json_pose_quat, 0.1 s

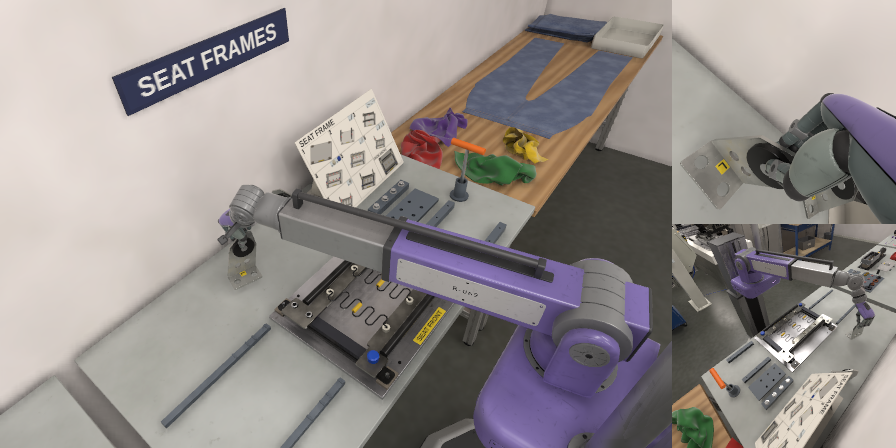R 838 120 171, -2 -15 -99, 100 -8 0, 6, tips 18 38 121, 22 61 122, 8 57 123, -12 53 119, -28 56 107. Base. Camera 92 606 999, 47 -56 -68, -79 -61 -4
{"arm": {"position": [0.838, 0.120, 0.171], "rotation": [0.049, 0.734, 0.675, -0.057], "gripper": 0.006, "thumb": [0.018, 0.038, 0.121], "index": [0.022, 0.061, 0.122], "middle": [0.008, 0.057, 0.123], "ring": [-0.012, 0.053, 0.119], "little": [-0.028, 0.056, 0.107]}, "base": [0.000, 0.000, 0.000]}

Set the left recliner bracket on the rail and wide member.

{"arm": {"position": [0.815, 0.125, 0.179], "rotation": [0.055, 0.656, 0.751, -0.052], "gripper": 0.000, "thumb": [0.022, 0.081, 0.090], "index": [0.019, 0.032, 0.110], "middle": [0.005, 0.041, 0.115], "ring": [-0.011, 0.047, 0.116]}}
